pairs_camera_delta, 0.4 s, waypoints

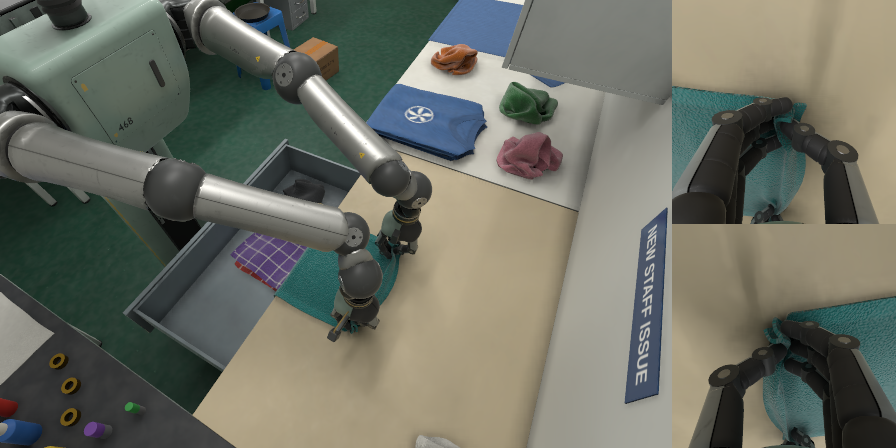R 45 217 820, 1 54 84, -86 -42 28, 2, tips 0 -6 141, 23 6 144, 0 13 146, -23 6 144. L 152 65 923, -2 58 82, 87 41 -26, 2, tips 0 5 142, 23 -1 142, 0 -14 147, -23 -6 144. Base. Camera 1592, -4 -59 -81

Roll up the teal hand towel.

R: position x=-4 y=-4 z=-2 rotation rx=-1.7 ry=+1.7 rz=-1.2 grip=-2 thumb thumb_x=+0 thumb_y=+15 thumb_z=-8 index index_x=+0 index_y=-6 index_z=-2 middle middle_x=+0 middle_y=-14 middle_z=-5 ring ring_x=+0 ring_y=-6 ring_z=-2 | L: position x=-5 y=-7 z=-4 rotation rx=-1.3 ry=+1.9 rz=-1.1 grip=-2 thumb thumb_x=+0 thumb_y=-16 thumb_z=-9 index index_x=+0 index_y=+2 index_z=-1 middle middle_x=+0 middle_y=+16 middle_z=-5 ring ring_x=+0 ring_y=+6 ring_z=-3
